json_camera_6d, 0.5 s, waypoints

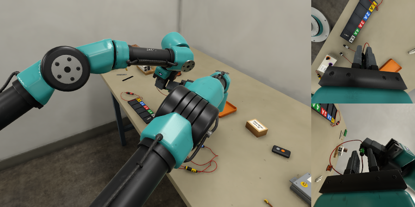R 66 -69 853, -84 -30 45, -34 -37 -87, 23. L 21 -82 864, -25 65 72, 54 -52 66, 11. Camera 600, -4 -81 -59
{"right": {"position": [0.066, -0.069, 0.853], "rotation": [-0.429, 0.880, -0.206, -0.337, -0.367, -0.867], "gripper": 0.023}, "left": {"position": [0.021, -0.082, 0.864], "rotation": [-0.803, -0.554, 0.219, 0.539, -0.520, 0.663], "gripper": 0.011}}

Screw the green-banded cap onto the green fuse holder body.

{"right": {"position": [0.060, -0.068, 0.842], "rotation": [0.055, 0.773, 0.632, -0.533, 0.558, -0.636], "gripper": 0.023}, "left": {"position": [0.021, -0.082, 0.864], "rotation": [-0.803, -0.554, 0.219, 0.539, -0.520, 0.663], "gripper": 0.000}}
